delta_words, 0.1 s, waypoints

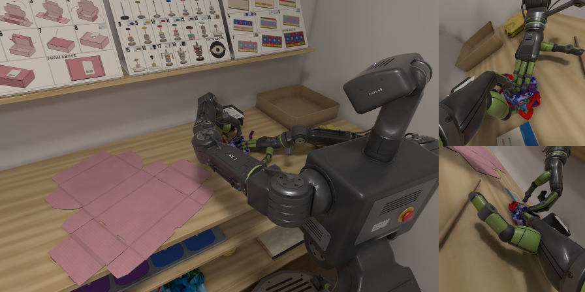R 191 745 981, -24 96 13, -92 -27 30, 96, tips 120 35 37, 26 140 101, 4 151 104, -17 140 102, -24 37 55. L 72 667 1014, 5 100 -7, -85 0 -53, 22, tips 15 -28 124, 24 -65 125, 7 -66 125, -10 -40 66, -21 -39 60. Base. Camera 1466, 1 57 82, 100 -2 0

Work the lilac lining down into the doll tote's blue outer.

R right 0 tipaway 0 close 1i500500500m500498501r500499501l500500500 L right 4 down 12 near 1 tipaway 0 open 1t501501500i500500500m499500500r499499499l500501499 B500500500
